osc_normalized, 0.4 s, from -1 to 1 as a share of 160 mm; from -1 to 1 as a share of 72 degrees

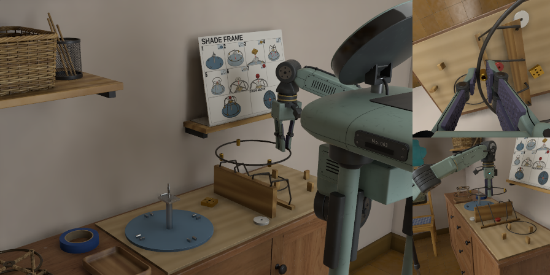R 644 -178 221, 0 1 -100, 20 98 1, 16. Camera -608 977 761, 79 -53 -29, -56 -83 1

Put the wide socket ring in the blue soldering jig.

[-0.010, 0.562, 0.053, 0.000, 0.003, 0.082, 1.00]
